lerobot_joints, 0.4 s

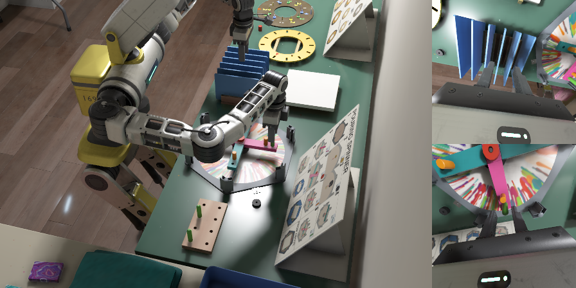R joints 87 11 -83 75 -94 96 68, 488 -7 107, 0 0 -100, 7 100 0, 32. L joints 117 75 -101 123 104 -99 45, 341 305 184, 0 0 -100, -7 -100 0, 41. Torso joints 348. Base. Camera 611 -1177 1227, -18 69 -70, 98 21 -5
{"right_j1.pos": 86.9, "right_j2.pos": 10.6, "right_j3.pos": -82.5, "right_j4.pos": 75.2, "right_j5.pos": -94.5, "right_j6.pos": 95.7, "right_j7.pos": 68.0, "right_grip.pos": 29, "left_j1.pos": 117.0, "left_j2.pos": 74.7, "left_j3.pos": -100.7, "left_j4.pos": 122.7, "left_j5.pos": 104.1, "left_j6.pos": -99.2, "left_j7.pos": 44.6, "left_grip.pos": 38, "t1.pos": 347.6, "forward.pos": 0.0, "left.pos": 0.0, "turn_left.pos": 0.0}

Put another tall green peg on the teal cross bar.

{"right_j1.pos": 89.5, "right_j2.pos": 23.0, "right_j3.pos": -79.2, "right_j4.pos": 91.6, "right_j5.pos": -90.0, "right_j6.pos": 100.5, "right_j7.pos": 60.7, "right_grip.pos": 29, "left_j1.pos": 116.9, "left_j2.pos": 74.7, "left_j3.pos": -100.7, "left_j4.pos": 122.7, "left_j5.pos": 104.1, "left_j6.pos": -99.2, "left_j7.pos": 44.6, "left_grip.pos": 38, "t1.pos": 347.6, "forward.pos": 0.1, "left.pos": -0.1, "turn_left.pos": 0.0}
